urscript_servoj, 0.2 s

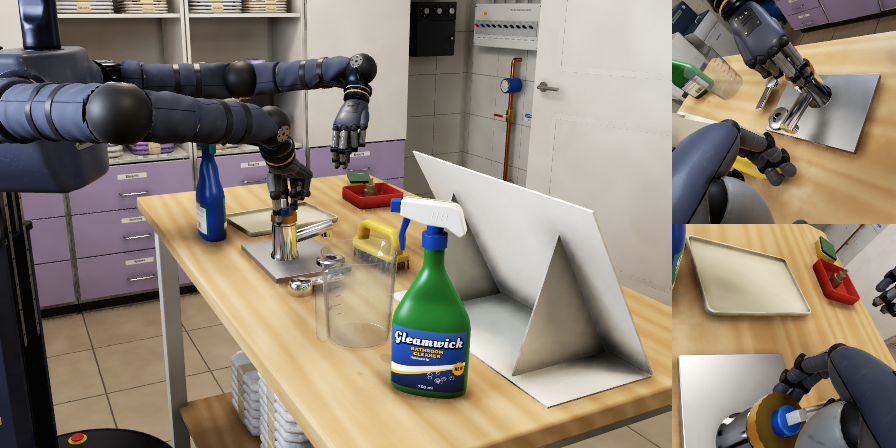R joints 95 34 -103 93 111 -46 -29, 535 -43 985, -1 0 -100, 19 98 0, 47, tips 13 15 124, 24 76 125, 7 77 125, -10 41 59, -21 40 53. L joints 89 25 -78 43 118 -91 -80, 644 170 1052, 0 0 -100, 18 98 0, 38, tips 15 -21 124, 24 -73 126, 6 -73 125, -10 -40 66, -22 -39 60. Torso joints 714. Base. Camera 743 -1386 1382, -7 95 -30, 100 8 0
servoj([1.6638, 0.6002, -1.8035, 1.6290, 1.9449, -0.8023, -0.5111]) # right
rq_move(131) # right
set_thumb([0.013, 0.015, 0.124]) # right
set_index([0.024, 0.076, 0.125]) # right
set_middle([0.007, 0.077, 0.125]) # right
set_ring([-0.010, 0.041, 0.059]) # right
set_little([-0.021, 0.040, 0.053]) # right
servoj([1.5529, 0.4318, -1.3633, 0.7532, 2.0513, -1.5939, -1.3920]) # left
rq_move(155) # left
set_thumb([0.015, -0.021, 0.124]) # left
set_index([0.024, -0.073, 0.126]) # left
set_middle([0.006, -0.073, 0.125]) # left
set_ring([-0.010, -0.040, 0.066]) # left
set_little([-0.022, -0.039, 0.060]) # left
set_torso([0.714])
set_base([0.000, 0.000, 0.0000])

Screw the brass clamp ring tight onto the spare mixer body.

servoj([1.8011, 0.5982, -1.9749, 1.7450, 1.7301, -0.6312, -0.0101]) # right
rq_move(169) # right
set_thumb([0.013, 0.038, 0.120]) # right
set_index([0.023, 0.067, 0.123]) # right
set_middle([0.006, 0.066, 0.122]) # right
set_ring([-0.010, 0.041, 0.057]) # right
set_little([-0.021, 0.041, 0.052]) # right
servoj([1.5566, 0.4272, -1.3631, 0.7440, 2.0519, -1.5989, -1.3937]) # left
set_index([0.023, -0.073, 0.126]) # left
set_ring([-0.010, -0.040, 0.065]) # left
set_little([-0.021, -0.039, 0.060]) # left
set_torso([0.711])
set_base([0.000, 0.000, -0.0001])
